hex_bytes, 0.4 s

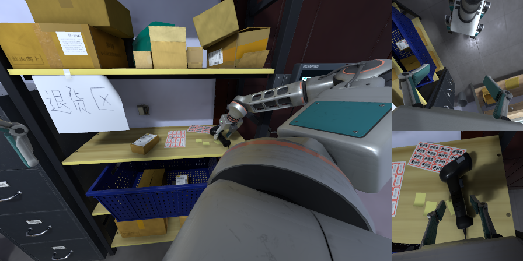R 160 388 704, -14 85 51, 97 0 26, 72. L -315 149 104, 0 100 0, -48 0 -88, 144. Camera 433, 0 45 89, 100 0 0

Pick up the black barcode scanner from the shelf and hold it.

8027FE87D800800800806800800800800800800000
